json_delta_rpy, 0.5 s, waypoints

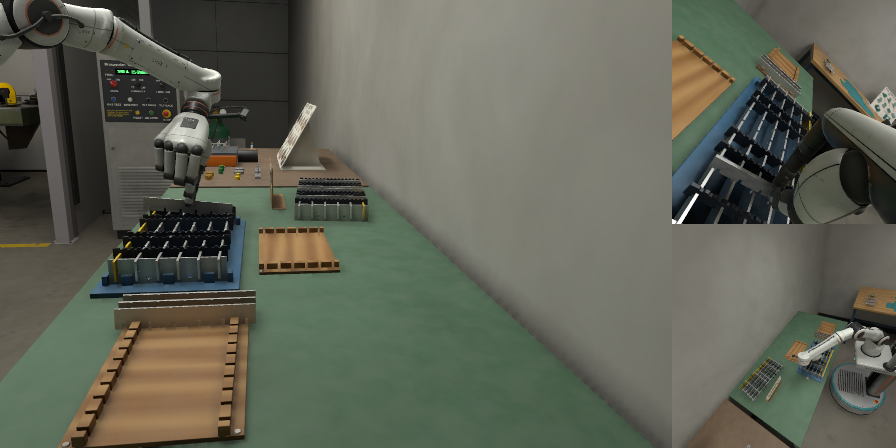R 548 294 94, -14 -5 -99, -27 -96 9, 0, tips 21 56 175, 23 76 178, 9 64 89, -15 61 80, -31 59 72. Base. Camera 482 -863 344, 33 91 -26, 94 -34 2

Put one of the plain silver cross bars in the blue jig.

{"arm": {"position": {"x": 0.0, "y": 0.0, "z": -6.0}, "rotation": {"roll": -0.3, "pitch": -1.5, "yaw": 0.0}, "thumb": {"thumb_x": 3.7, "thumb_y": 14.0, "thumb_z": -5.0}, "index": {"index_x": 1.8, "index_y": -14.0, "index_z": -5.5}, "middle": {"middle_x": 0.0, "middle_y": -0.1, "middle_z": -0.3}, "ring": {"ring_x": -0.4, "ring_y": 0.5, "ring_z": -0.3}, "little": {"little_x": 1.1, "little_y": -0.9, "little_z": 1.4}}, "base": {"forward": 0.0, "left": -0.1, "turn_left": 0.0}}
